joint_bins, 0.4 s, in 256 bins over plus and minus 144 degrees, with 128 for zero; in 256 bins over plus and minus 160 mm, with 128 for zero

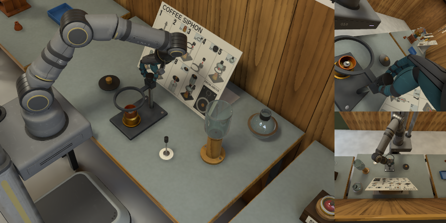R joints 21 32 -11 84 32 92 -140, 431 -119 183, 0 0 -100, -21 98 0, 28, tips 13 18 105, 18 59 106, 4 60 105. Torso joints 512. Base. Camera -213 -915 1178, 44 48 -76, 74 -68 0

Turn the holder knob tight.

127 116 124 146 140 106 149 27 131 149 119 127 113 122 128 122 125 128 128 128 128
